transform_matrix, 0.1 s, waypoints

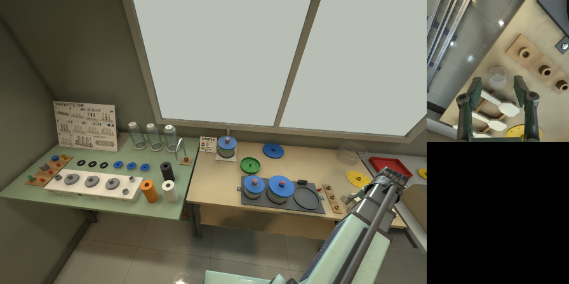R 492 -431 45, 0 0 -100, 77 64 0, 54. Base. Camera 38 181 801, 73 9 -67, 13 -99 0
matrix: -0.641 0.768 0.004 0.492 0.768 0.641 -0.001 -0.431 -0.004 0.002 -1.000 0.045; gripper: 0.054
base: 0.000 0.000 0.000

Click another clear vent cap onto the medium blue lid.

matrix: -0.646 0.763 0.005 0.492 0.763 0.646 -0.002 -0.431 -0.005 0.002 -1.000 0.031
base: 0.000 0.001 0.000
